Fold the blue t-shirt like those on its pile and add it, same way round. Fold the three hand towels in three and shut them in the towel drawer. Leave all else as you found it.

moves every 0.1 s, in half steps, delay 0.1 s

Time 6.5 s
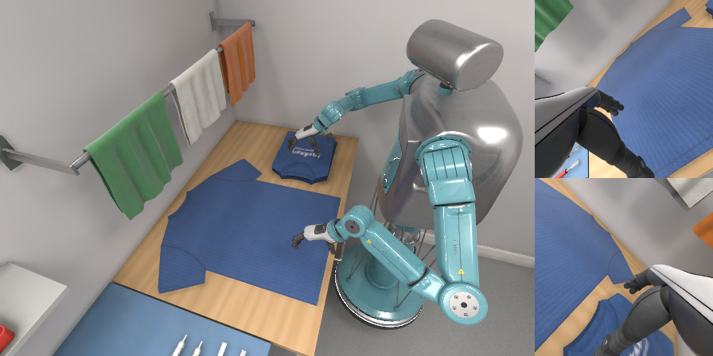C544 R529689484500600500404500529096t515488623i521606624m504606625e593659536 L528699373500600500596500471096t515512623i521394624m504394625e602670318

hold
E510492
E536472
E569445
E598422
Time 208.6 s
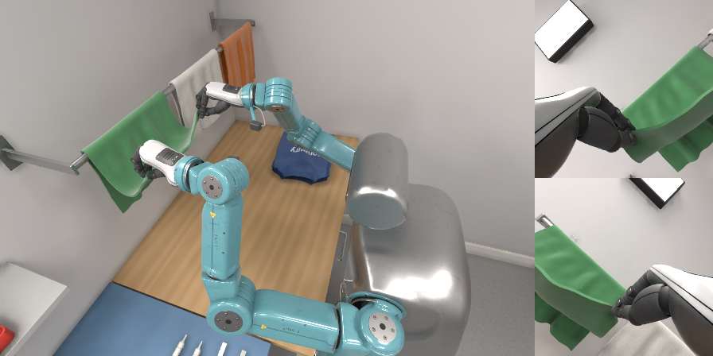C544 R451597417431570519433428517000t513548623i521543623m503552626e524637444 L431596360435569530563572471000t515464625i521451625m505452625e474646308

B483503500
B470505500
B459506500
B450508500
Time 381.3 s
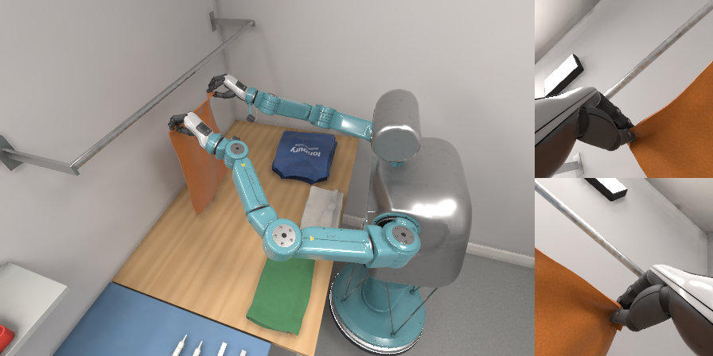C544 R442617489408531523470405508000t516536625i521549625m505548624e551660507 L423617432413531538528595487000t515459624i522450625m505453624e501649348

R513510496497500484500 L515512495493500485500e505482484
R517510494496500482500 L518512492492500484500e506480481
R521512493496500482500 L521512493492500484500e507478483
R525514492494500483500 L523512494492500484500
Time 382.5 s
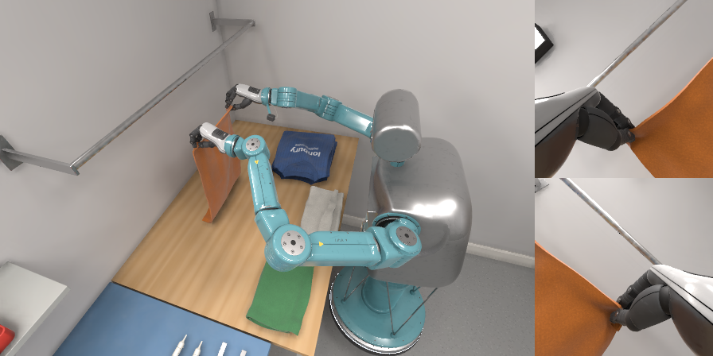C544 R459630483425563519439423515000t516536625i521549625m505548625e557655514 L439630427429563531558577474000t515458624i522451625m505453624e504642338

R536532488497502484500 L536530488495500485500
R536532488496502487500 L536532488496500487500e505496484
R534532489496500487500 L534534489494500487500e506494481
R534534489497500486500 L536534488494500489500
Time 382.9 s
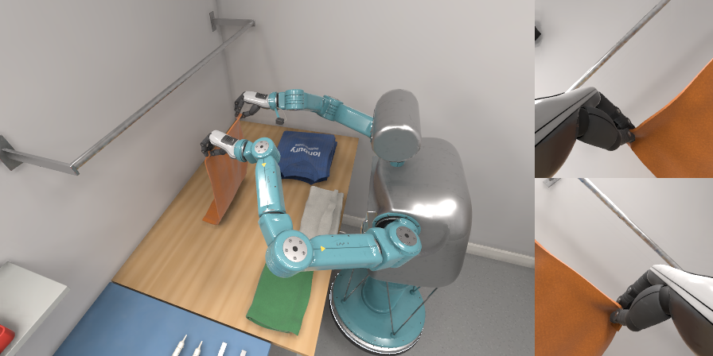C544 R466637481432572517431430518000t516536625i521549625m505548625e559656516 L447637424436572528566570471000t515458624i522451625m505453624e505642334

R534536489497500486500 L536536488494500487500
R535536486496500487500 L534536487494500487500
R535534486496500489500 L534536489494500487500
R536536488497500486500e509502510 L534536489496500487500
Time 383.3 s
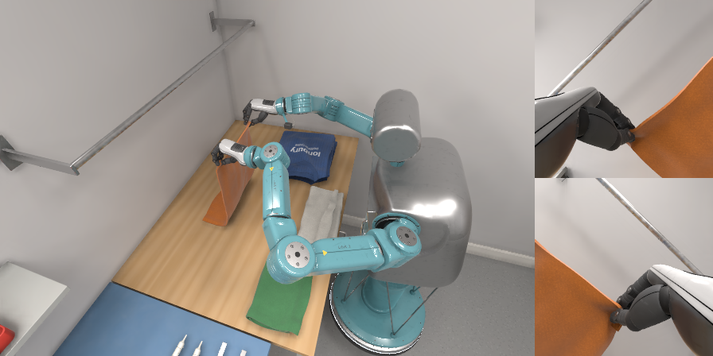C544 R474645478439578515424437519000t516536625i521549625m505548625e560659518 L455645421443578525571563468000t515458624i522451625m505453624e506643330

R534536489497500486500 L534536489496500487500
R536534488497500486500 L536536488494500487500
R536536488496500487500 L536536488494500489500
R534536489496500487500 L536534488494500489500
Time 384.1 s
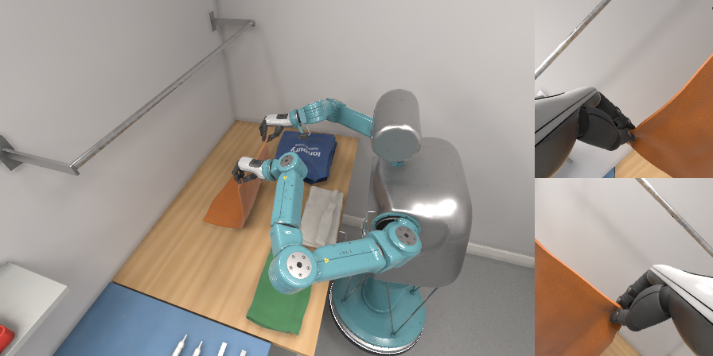C544 R491662472455589511414454521000t516536625i521549625m505548625e563663521 L472662415458589519581546464000t515458624i522450625m505453624e507645325

R532532489496500489500 L532534489494500489500
R532534489498500488500 L532532489494500489500
R532532489498500488500e506502504 L532532489496500489500
R530530490496500489500 L530530490497500491500
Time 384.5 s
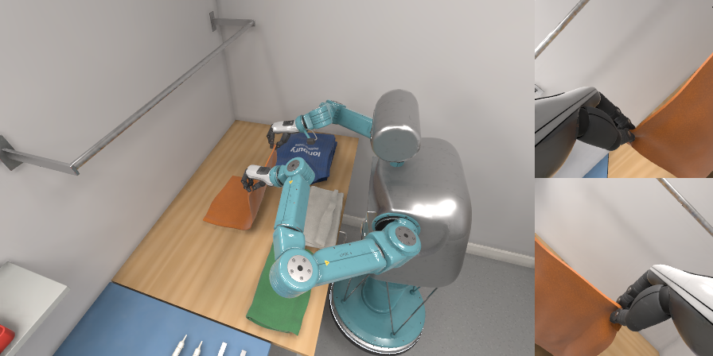C544 R498668470461592510411460522000t516536625i521549625m505548625e564665522 L478668413464592516584539463000t515458624i522450625m505453624e507647324

R528530491496500489500 L530530490495500491500
R528530491498500488500 L528530491495500491500
R527528491499500490500e503498503 L527530491495500491500
R528528489497500491500e509486508 L527528491497500491500
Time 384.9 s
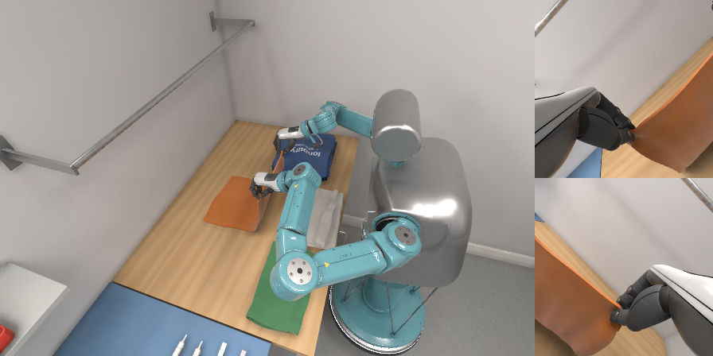C544 R505676467470595508408469523000t516536625i521549625m505548625e565666522 L486676411471595513587532462000t515458624i522450625m505453624e507648323

R527526491497500491500e509482508 L527526491497500491500
R525524492497500492500e509480508 L525524492497500491500
R523524492497500492500e506490504 L523526492495500491500
R523522492497500492500e503500501 L523524492496500493500
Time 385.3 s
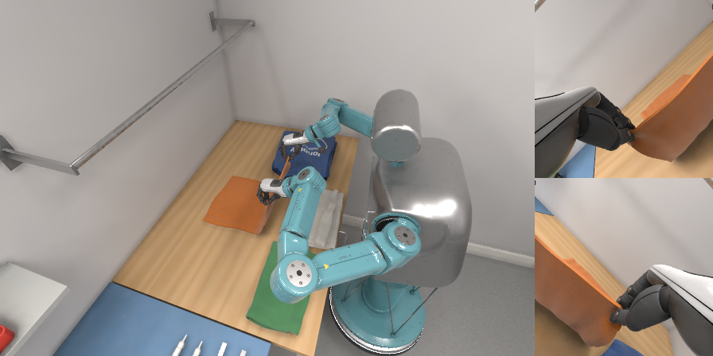C544 R510681466475596506406474523000t516536625i521549625m505548625e567663524 L491681409476597511588526461000t515458624i522450625m505453624e506650323

R523522492499500492500e503494503 L523522492497500492500
R519520494499500492500e506486504 L521520493497500492500
R519520494497500492500e505492503 L519520494496500495500
R517518494497500492500e501502502 L517518494496500495500
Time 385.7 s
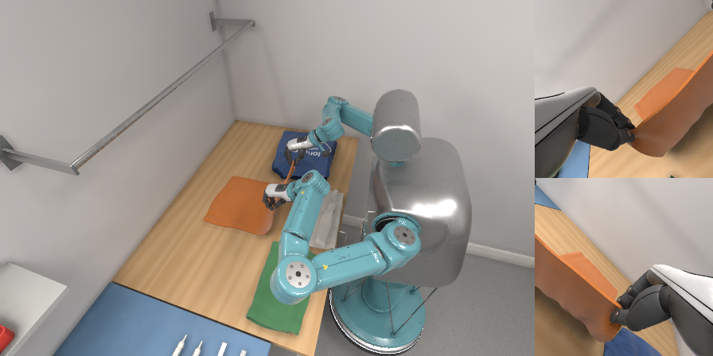C544 R515686464480598505405479524000t516536625i521549625m505548625e567662524 L496686407482598508590520461000t515458624i522450625m505453624e506651323

R515518495497500492500e501498502 L515518495498502494500
R515514495e503494501 L513516496498500494500
R509508497499500498500e503494501 L509508497
hold
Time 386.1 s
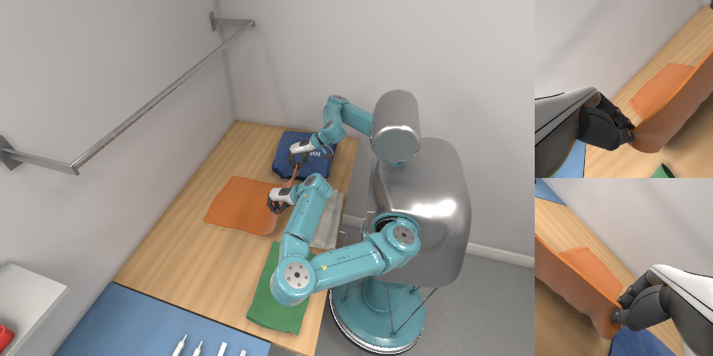C544 R519690463484599504404483524000t516536625i521549625m505548625e568661525 L499690406485599507590516460000t514458624i522450625m505453624e506652323

R500500500499500498500
hold
hold
hold
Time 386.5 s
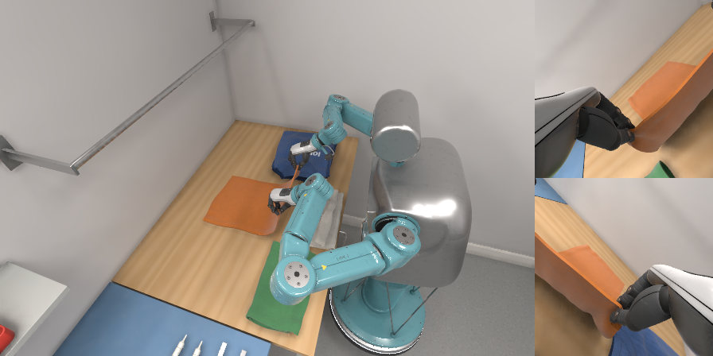C544 R519690463485599504404484524000t517536625i521549625m505548625e568661525 L500690406485599506590516460000t514458624i522450625m505453624e506652323

hold
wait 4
B495500500
B483500499
B472500499
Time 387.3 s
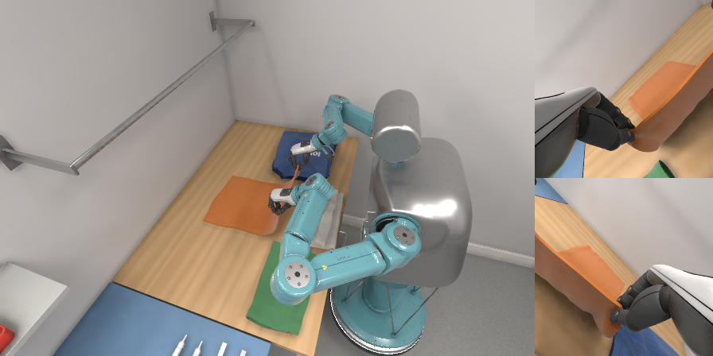C544 R522691462485599504404485524000t517536625i521549625m505548624e571661524 L502691405486599506590515460000t514458624i522450625m505453624e509652322

B470499499
B480499500
hold
hold
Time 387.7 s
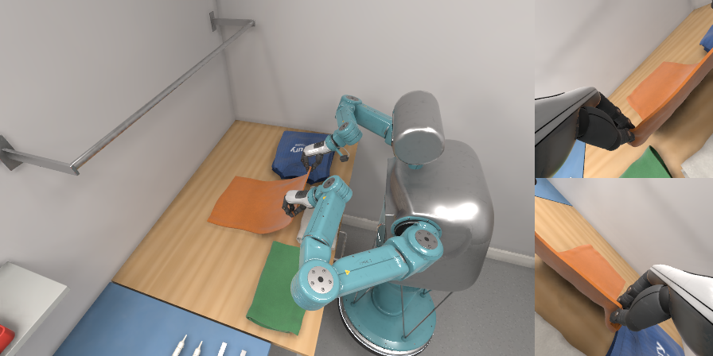C544 R531690459485599504404484524000t517536625i521549625m505548624e580661521 L512690402485599506590516460000t514458624i522450625m505453624e517652320

hold
hold
hold
hold
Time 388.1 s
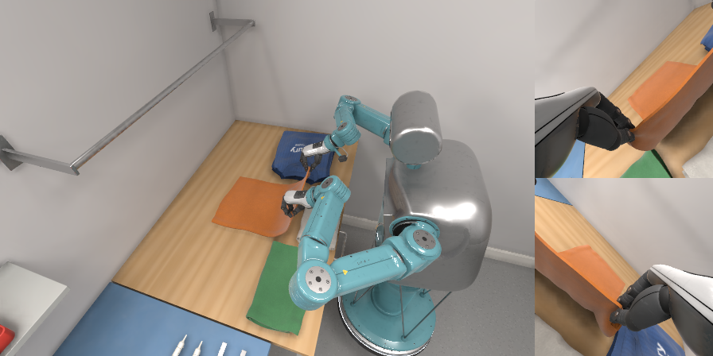C544 R531690459485599504404484524000t517536625i521549625m505548624e579661522 L511690403485599506590516460000t514458624i522450625m505453624e517652320

hold
hold
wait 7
R491502505499500498500 L491500503499500498500
R482504508499500496500 L479502507
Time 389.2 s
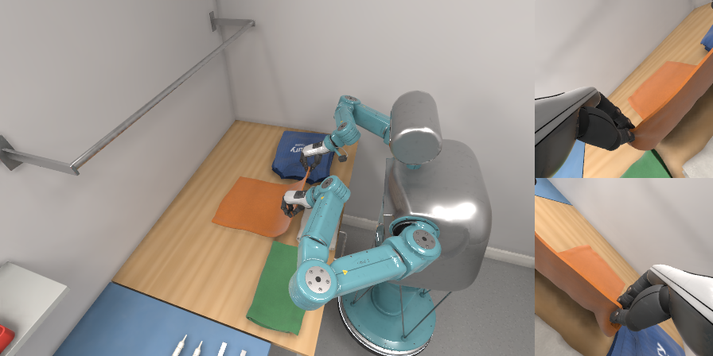C544 R530690459485599504404484524000t517536625i521549625m505548624e579661521 L511690403486599506590516460000t514458624i522450625m505453624e517652320

R476506510498500494500 L473504509499500496500
R474508511498500494500 L472506509498500494500
R472508511498500494500 L470506510498500494500
R470510512498498494500 L467508509499500496500
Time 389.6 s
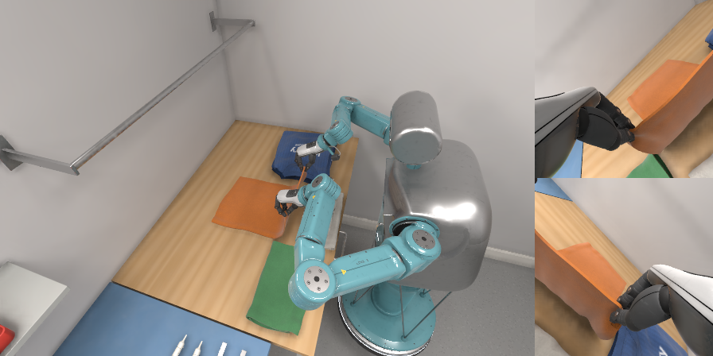C544 R524692462490599502404489524000t517536625i521549625m505548624e580662522 L504691405489599505591512460000t514458624i522450625m505453624e516653321

R468514511500498494500 L465512509498500494500
R466516511500500494500 L464514512496500495500
R466520511497500492500 L462518513496500495500
R465522514497500492500 L462522513497500492500
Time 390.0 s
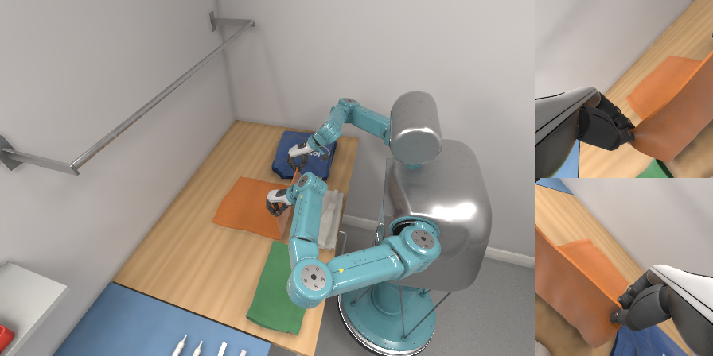C544 R518695464494600502403494524000t517536625i521549625m505548624e579664521 L498694407493600503591508460000t514458624i522450625m505453624e516655322

R463524515497500492500 L462524513497500491500
R462526513497500492500 L460526513497500492500e494508515
R464530512497500491500 L460530513497500491500e494508519
R464530512497500491500 L460530513497500491500e494510519
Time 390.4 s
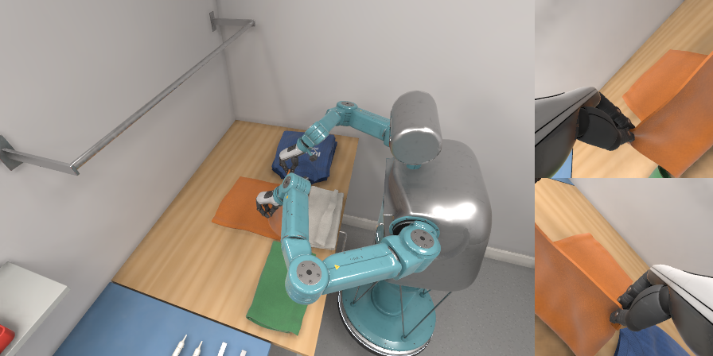C544 R511700467501600500403501524000t517536625i521549625m505548624e577666520 L489699410499600500591501460000t514457624i522450625m505453624e514657326

R464532512496500489500 L462534513495500491500e493512523
R464534512498500488500 L462534513494500489500
R466536511499500490500 L464536512496500489500
R468534511497500491500 L464536512497500491500
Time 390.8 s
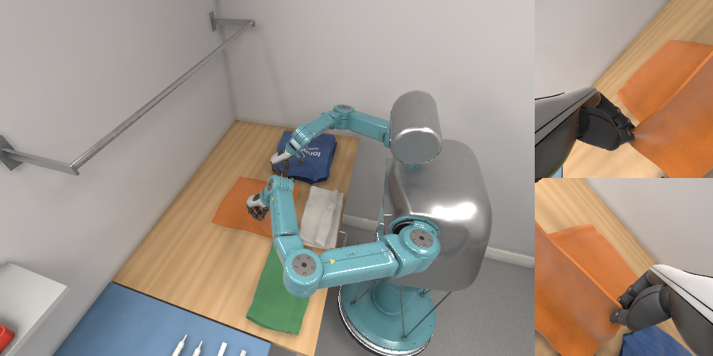C544 R502709469511599498403511524000t517536625i521549625m505548624e573670516 L480708413509600496591490460000t514457624i522450625m505453624e512660332

R468534511497500491500 L468536511495500491500
R470536510497500491500e484506482 L470536510495500491500
R472536509497500492500 L470536510497500492500
R473532509500500494500 L472536509497500492500
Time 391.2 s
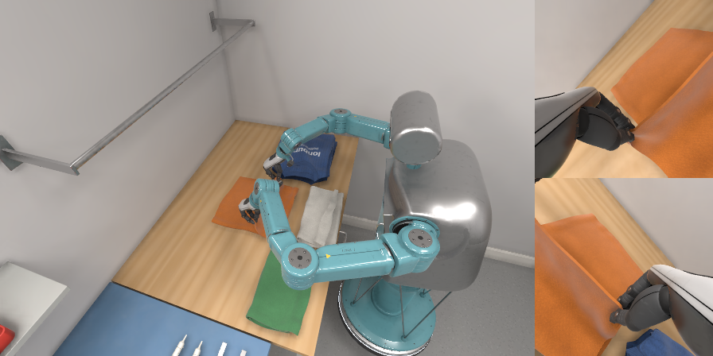C544 R496716472518598495404518523000t517536625i521549625m505548624e570672512 L474715415516598493590482460000t514457624i522450625m505453624e511664339

R475532508499500492500 L473534509497500492500
R477532508497500492500 L475534508497500492500
R479532507498500494500 L477532508498500494500
R482530508498500494500 L479530507496500495500
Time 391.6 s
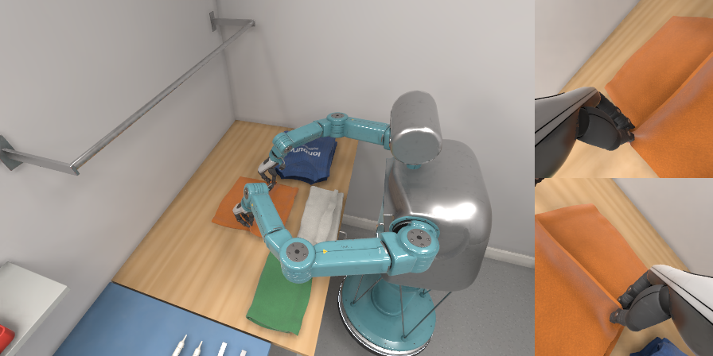C544 R491723473523597494406524523000t517536625i521549625m505548624e566674508 L469723417522597491589476461000t514457624i522450625m505453624e511668345

R483526506498500494500 L481528506496500495500
R485524505498502494500 L485526505498500494500
R487522504501500496500 L487524504499500496500
R489520504501500496500 L488520502499500496500
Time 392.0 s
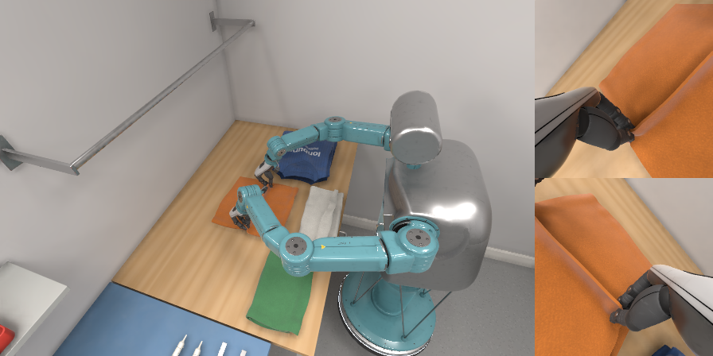C544 R488728474527596493407528523000t517536625i521549625m505548624e564676504 L466728418526596489588472461000t514457624i522451625m505453624e511670350

R492512503499500498500 L492512503
R499504503
hold
hold
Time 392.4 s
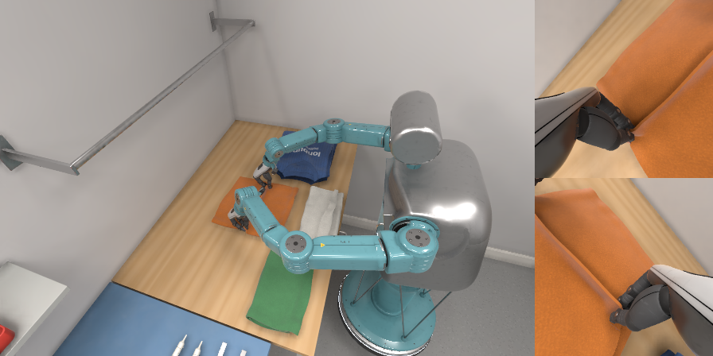C544 R487730475528596493407529523000t517536625i521549625m505548624e563677503 L464730418527596488587471461000t514457624i522451625m505453624e511671352

R505492503 L503490501
R510482505501500502500 L508482504501500502500e497484497
R515476506 L511478507
R518480504501500502500 L515480506501500502500
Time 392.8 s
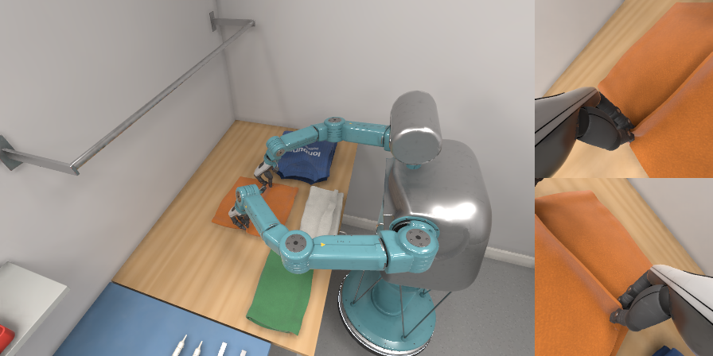C544 R489727475527596493407528523000t517536625i521549625m505548624e565676505 L466727419526596489588472461000t514457624i522451625m505453624e511669352

R520486504501500502500 L516484503501500504500
R522490501501500502500 L517490501
R522498497 L518500498500500500500
R522508495499500498500 L515510495499500496500
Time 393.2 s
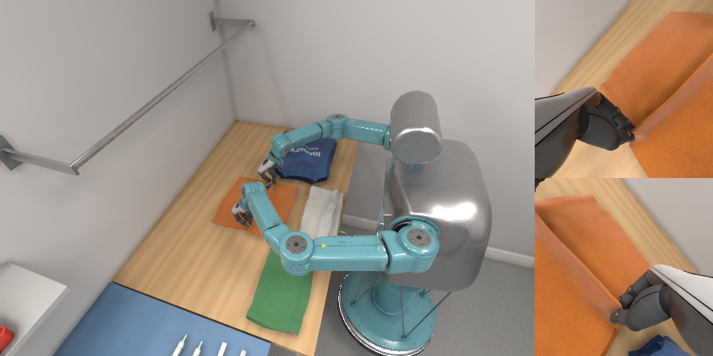C544 R493725476525597494406526523000t517536625i521549625m505548624e568675509 L469725420524597489588474461000t514457624i522451625m505453624e511668349

R514516497498500494500 L509518495498500494500
R504520499498500494500e497500497 L502520499498500494500
R496520501498500494500 L496520501498500494500
R494518502499500496500 L494516502
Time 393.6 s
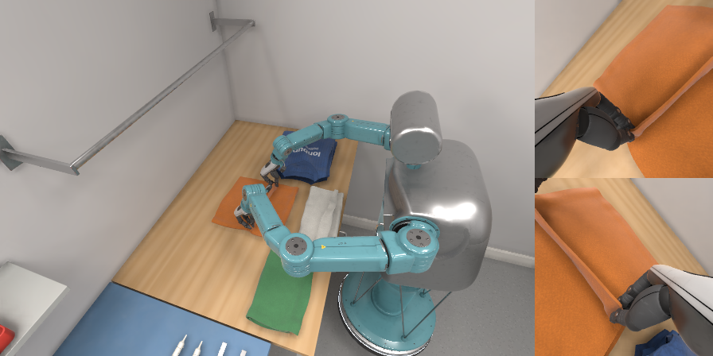C544 R495729475529595493407530523000t517536625i521549625m505548624e568676509 L470729419527595488587470461000t514457624i522451625m505453624e511670350

L496510501
hold
hold
hold
R496502501501500502500t504539480m500490494 L496500501501500502500t506466481i496526485m500511494
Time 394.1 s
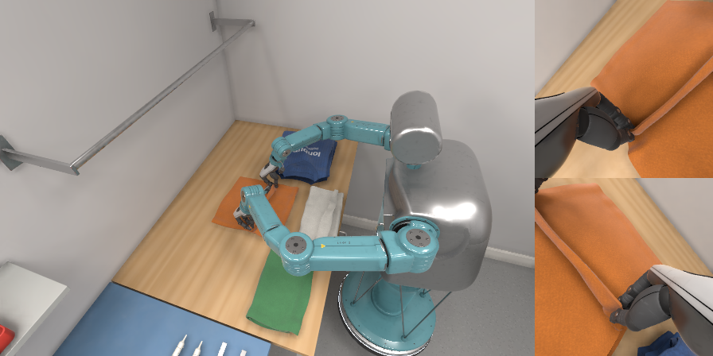C544 R494730475529595493407530523000t517536625i521549625m505548624e567677508 L470730419528595488587470461000t514457624i522451625m505453624e511671351

R492502503502500506500t502527487i498486493m500499497 L492500503502500506500t504479490i498514493m500502498
R491502503503500508500t499503497i500510501m499513500 L491502503503500508500t502503498i499493500m499487501
R491502503501500508500t498484500i500523501m499526502 L491502503503500508500t501523501i501475501m499477501
R491502503501500510500t498480500i499523500m499522501 L491502503503500509500t502528501i503477500m500472501
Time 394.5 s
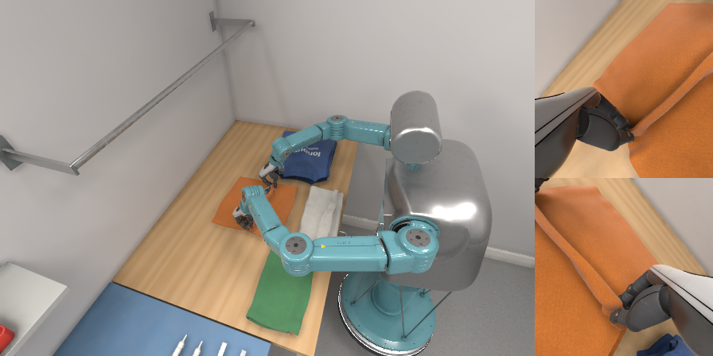C544 R493730476526596494406526523003t516537624i522555626m505555624e568677509 L468730420524596489588474461000t515458623i519446626m504448624e511671350

R491500503503500509500t499477500i498522498m500519500 L491500503505500509500t500525501i502477498m500476500
R491500503503500508500t500489500i499509499m500507500 L492500503504500507500t500510500i501486497m500483499
R491500503501500508500t500498500i500504499 L491500503503500508500t500501500i501490498m500489500
R491500503501500508500i501499500m500499500 L491500505503500508500i500500501m500500501
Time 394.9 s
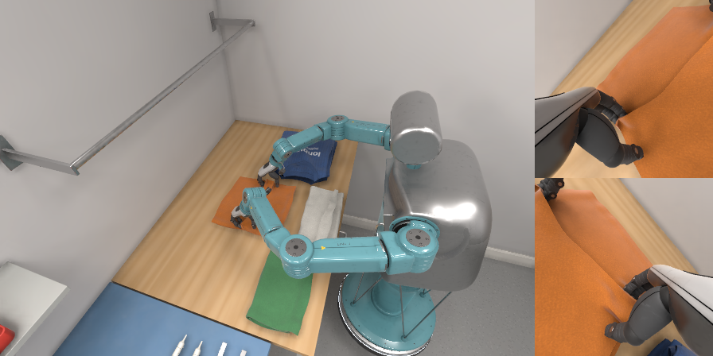C544 R491730476520598495405520524047t515515624i520577625m504577625e568677509 L466730421519598492589480460049t515484624i522421624m504421624e511671349

R490498501503500509500 L491498505505500509500i499505502m500506501
R492500501503500509500 L491498503505500509500i499507501
R492500503503500508500 L490500501503500508500m500504500
R491498503501500508500 L492500503503500508500i500502500
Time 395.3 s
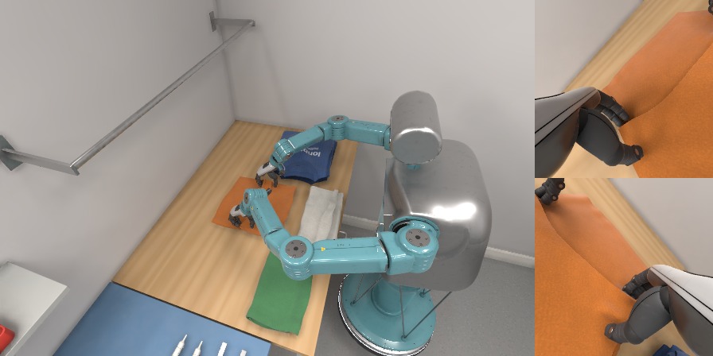C544 R488730477513599497404513524044t515517624i521576625m504576625e569678510 L464730422512599495591487460045t515483624i521423625m504423625e511672348

R489498504501500508500 L491498505504500507500
R491498503503500508500 L491498505504500507500
R489496504503500508500 L491496503503500508500
R487484504502500506500 L489484504502500506500
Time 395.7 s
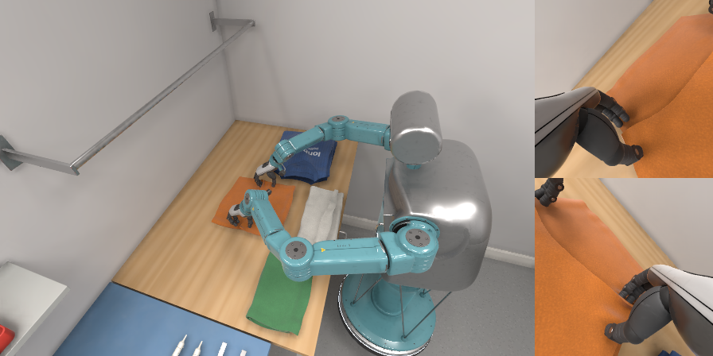C544 R486730478508600498403508524044t515517624i521576625m504576625e570679510 L462730423507600497591492460044t515483624i521424625m504424625e511672348

R485472505 L485472505e498480507
R487460504501500502500 L487460504501500502500
R492454503501502504500 L491452503501498504500
R499446498501504508500 L498448501503496508500
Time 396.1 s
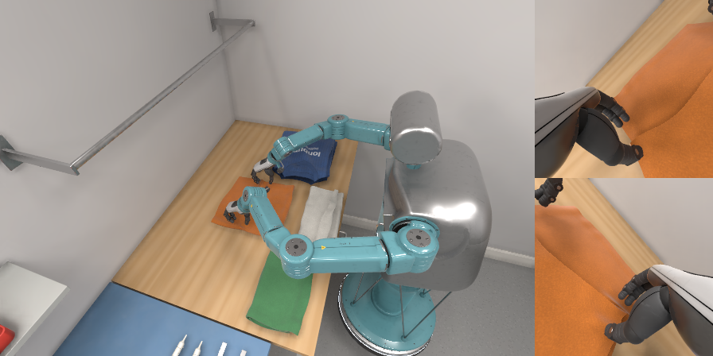C544 R483723479504600499403505524044t515517624i521576625m504576625e568675510 L459723424504600498591496460044t515483624i521424625m504424625e511668348

R508444497502504512500e507474515 L506444498504496511500
R515444495504506513500 L515442495504494513500
R521444493504506513500 L523442492504492513500
R527446491504506511500 L528448491506494511500
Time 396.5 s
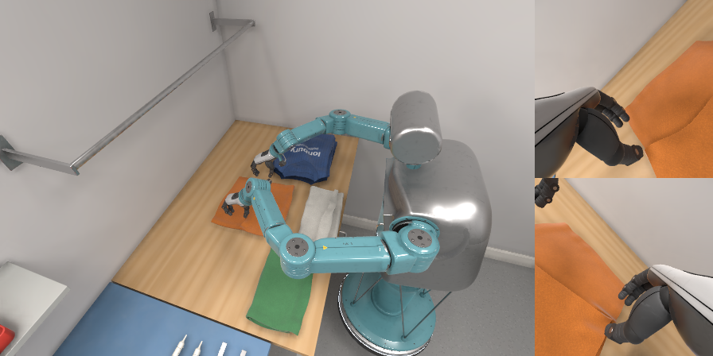C544 R485711478495600501404495528044t515517624i521576625m504576625e571671514 L460711423495600501593505463044t515483624i521424625m504424625e511663343

R533452491503506509500 L532452489505496509500
R532460489503504509500 L532460489503496509500e503476476
R528468491503504508500 L528468491503496508500
R519482494 L517482494
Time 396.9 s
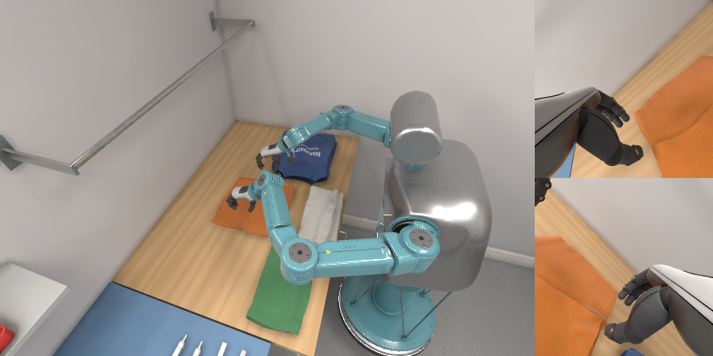C544 R491701476487599504406487531044t515517624i521576625m504576625e574668517 L467701421487599504594514467044t515483624i521424625m504424625e511659338

L506494498
hold
hold
hold
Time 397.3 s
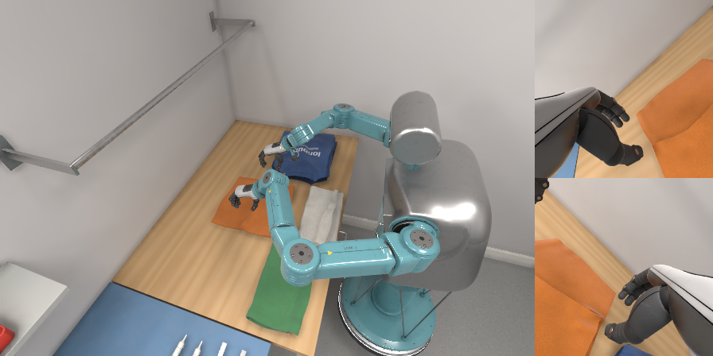C544 R493700476487599505406486532044t515517624i521576625m504576625e574668517 L468699420487599505594514468044t515483624i521424625m504424625e511658338

hold
hold
R499502498
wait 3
B498500500
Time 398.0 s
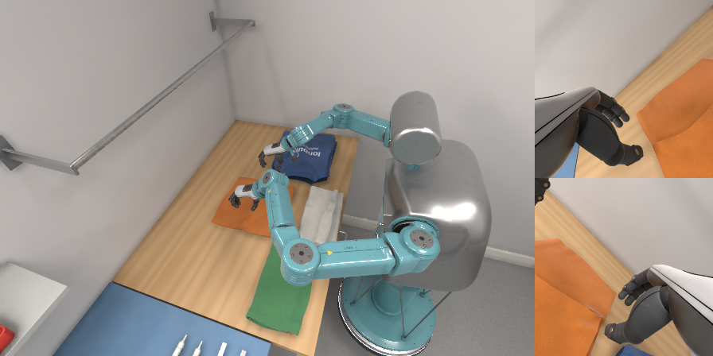C544 R492700475487599505406486532044t515517624i521576625m504576625e573668517 L468699420487599505594514468044t515483624i521424625m504424625e512658338

B492502500
L502500499 B483504500
B474506500
B465508499
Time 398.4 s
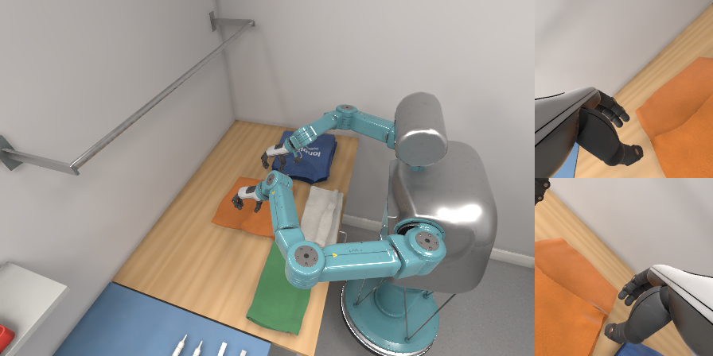C544 R498700472487599505406487532044t515517624i521576625m504576625e579668513 L474700417487599505594514468044t515483624i521424625m504424625e518658334

B457509499
B451511499
B446512499
B441513499
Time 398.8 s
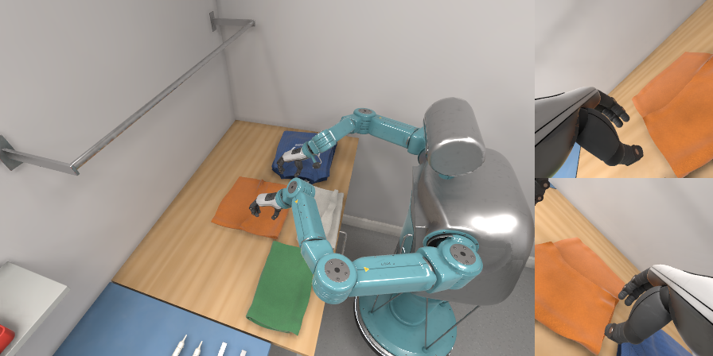C544 R517700461487599505406486532044t515517624i521576625m504576625e599668502 L493700406487599505594514467044t515483624i521424625m504424625e536658323

B438514499
B436515499
B435515499
B435514500
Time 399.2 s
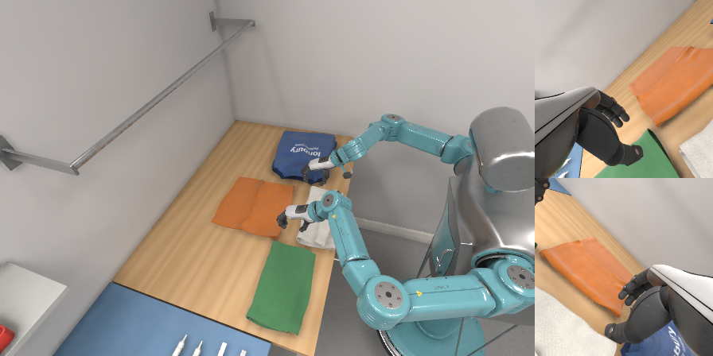C544 R543700446487599505406486533044t515517624i521576625m504576625e624668486 L518700391487599505593514467044t515483624i521424625m504424625e561658308

B436514500
B439513499
R498500501 B444512499
B449511499
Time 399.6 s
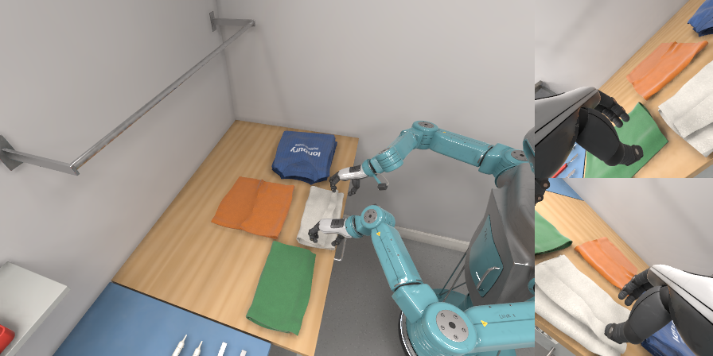C544 R567700431487599505407486533044t515517624i521576625m504576625e648668472 L542699377487599505593514467044t515483624i521424625m504424625e585658293

B455510499
B462509499
B469507500
B478505500
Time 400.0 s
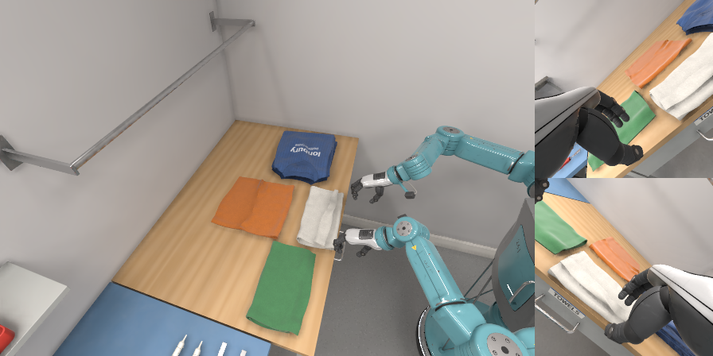C544 R581700423487599505407486533044t515517624i521576625m504576625e661668464 L557699368487599505593514467044t515483624i521424625m504424625e597658286

B487503500
hold
hold
hold
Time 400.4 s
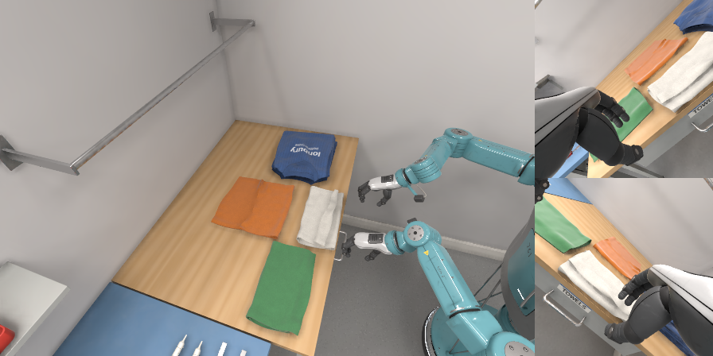C544 R585700420487599505407486533044t515517624i521576625m504576625e667668461 L560700366487599505593514467044t515483624i521424625m504424625e603658282

hold
hold
hold
hold
E497509
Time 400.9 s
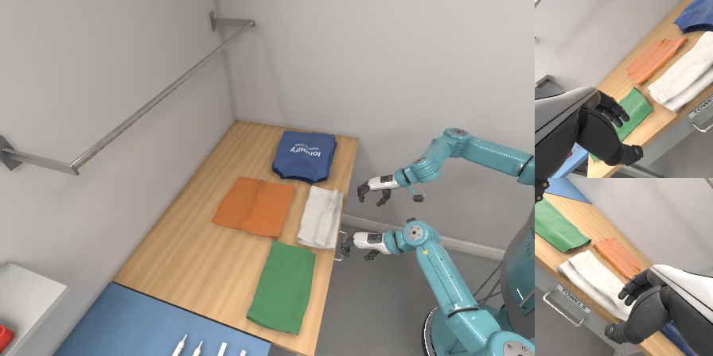C544 R585700421487599505407486533044t515517624i521576625m504576625e667668461 L560700366487599505593514467044t515483624i521424625m504424625e603658282

E488530
E480551
E477557
E483542
